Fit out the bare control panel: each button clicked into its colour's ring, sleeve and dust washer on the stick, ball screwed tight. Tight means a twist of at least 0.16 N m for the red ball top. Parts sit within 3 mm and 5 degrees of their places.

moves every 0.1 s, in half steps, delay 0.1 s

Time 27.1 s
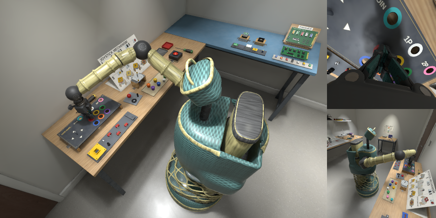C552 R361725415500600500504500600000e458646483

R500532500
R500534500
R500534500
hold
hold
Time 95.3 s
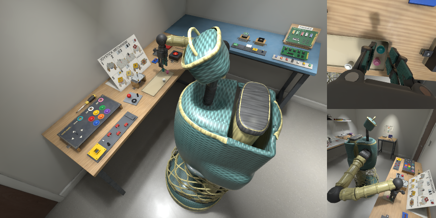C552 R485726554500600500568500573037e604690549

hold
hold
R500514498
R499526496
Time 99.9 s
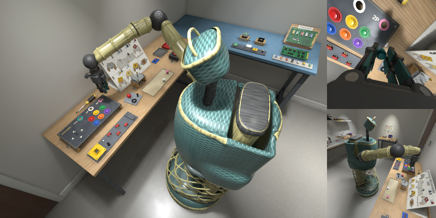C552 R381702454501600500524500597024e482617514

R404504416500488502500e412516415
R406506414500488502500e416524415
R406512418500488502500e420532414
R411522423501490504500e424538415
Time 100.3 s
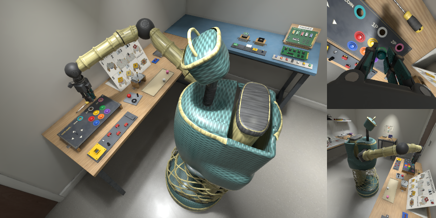C552 R361702435501600500515500599024e463621496

R418530428501490504500e433542420
R434542442500490502500e445546433
R448552459500492502500e457546447
R469554476500494502500
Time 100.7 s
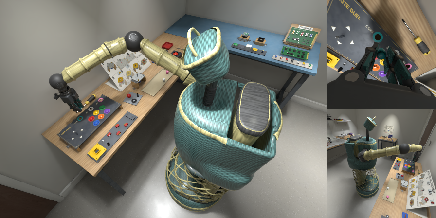C552 R345708419501600500507500600024e448630478

R485548490500496502500
R494536499
R498526502
R500514502
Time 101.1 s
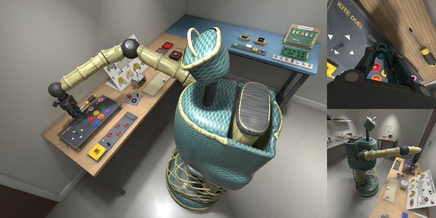C552 R340718415500600500504500600024e444637473

R500506500
R500502500
hold
hold
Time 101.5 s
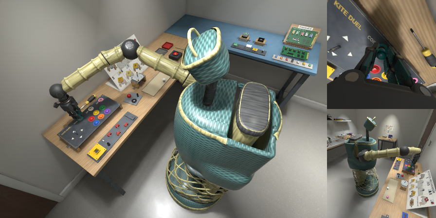C552 R340720415500600500504500600024e443638473

hold
R500500500
R498504500
R498508500
R500510500
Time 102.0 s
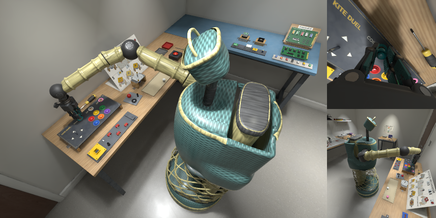C552 R340721416500600500504500600024e443639473

R500510500
R500510500
R500510498
R502510498
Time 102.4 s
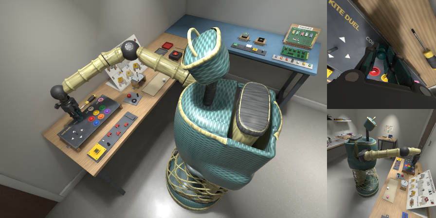C552 R340724416500600500504500600024e443640473

R502512500
R500512500
R500510500
R500510500
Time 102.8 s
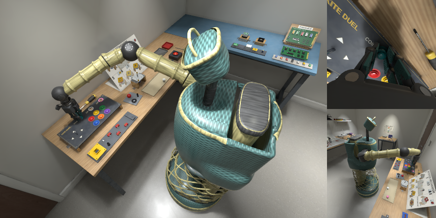C552 R340726416500600500504500600024e442641474

hold
hold
hold
R500500500500500500510
R500500500500500500506
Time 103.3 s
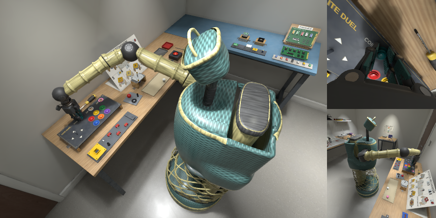C552 R340727416500600500504500600024e442642474

hold
hold
R502494500
R502484500
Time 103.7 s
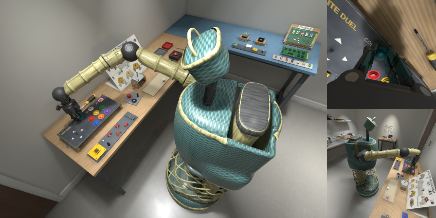C552 R340727416500600500504500600031e442642474

R500482498500500500469
hold
R500498500
hold
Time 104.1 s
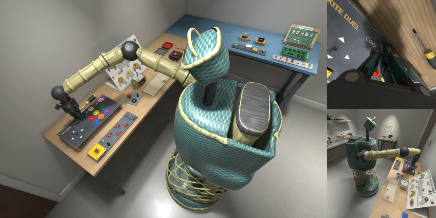C552 R340725415500600500504500600000e443641474

R500502500
R500508498
R500516500
R500522500
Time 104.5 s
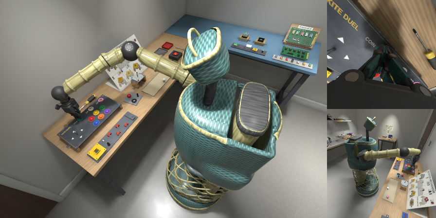C552 R340725415500600500504500600000e442641474

R500530500
R500536500
R500538500
hold
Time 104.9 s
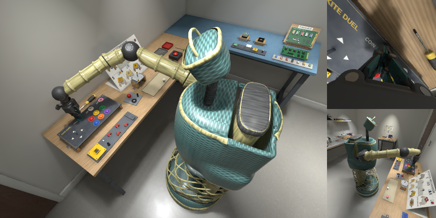C552 R340726415500600500504500600000e442642474

hold
R500534500
R502524500500500500531e498502500
R504498503e507486505
R515472510e514474514
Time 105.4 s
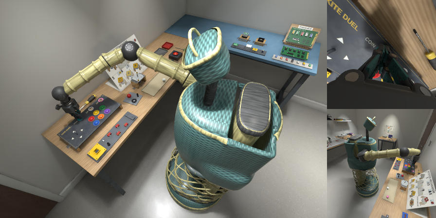C552 R340725416500600500504500600008e442641474

R546460530500506500500e537456548
R582458555500510500500e561442581
R602474571498512500500e576444597
R607490574498512498500
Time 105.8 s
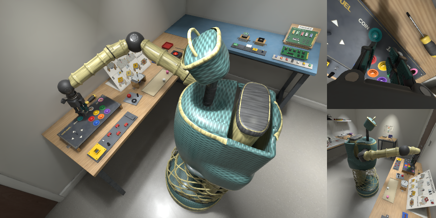C552 R352719424499600500509500600037e450633483

R607496572500512498500
R609496572500512498500
R609498574500512498500
R609500574500512498500
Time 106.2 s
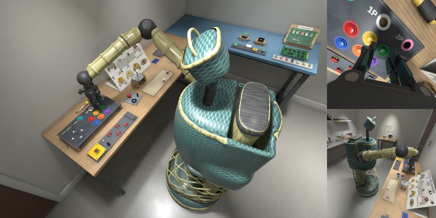C552 R375718440499600500518500598037e468624504

R609500572500512498500e594478572
R609498572499512496500e598480567
R609498572499512496500
R607500572500512498500
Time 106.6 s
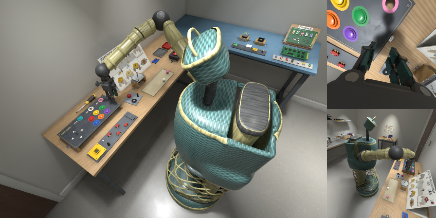C552 R398717456499600499527501596037e489619521

R607502574502512498500
R607500572502512498500
R609500572500512498500
R609500572500512498500
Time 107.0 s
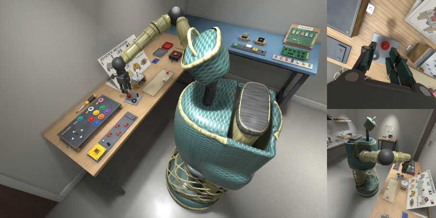C552 R421718473499600500536501593037e513620535

R607500574502512498500
R607500572502512498500
R607500572500512498500
R607500572500512498500
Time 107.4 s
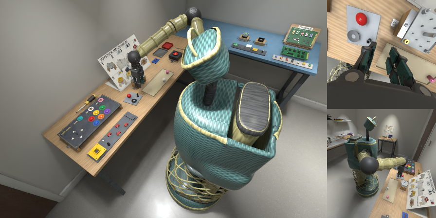C552 R443718489499600500544501590037e541627546

R600502569502510498500
R593502564502510498500
R589502559502510498500
R584506557502510498500
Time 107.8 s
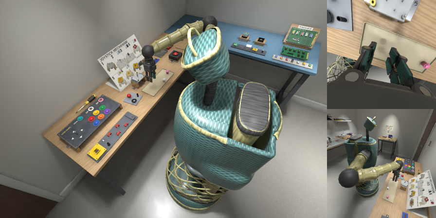C552 R464718504498600499551501586037e572645553

R580510556502508498500
R573512551502508498500
R564516544501508496500
R549520534501506496500
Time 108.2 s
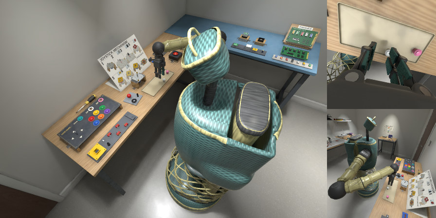C552 R481720515498600499556501583037e595672553

R531524522502504498500e535556487
R513524510e519520493
R504518503e504504497
R498508500e496500501
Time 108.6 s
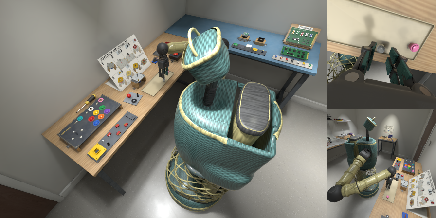C552 R487725519499600500558501581037e603686550

hold
R500502498
hold
hold
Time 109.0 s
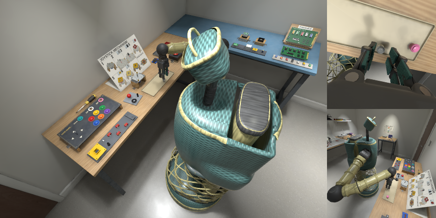C552 R487726519500600500558500581037e602687550

hold
R502512498
R502526498
R502536498
R500536498
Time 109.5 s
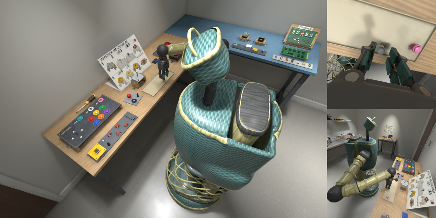C552 R487729519500600500558500581037e603687550

R500524498
R500512498
hold
R500502498
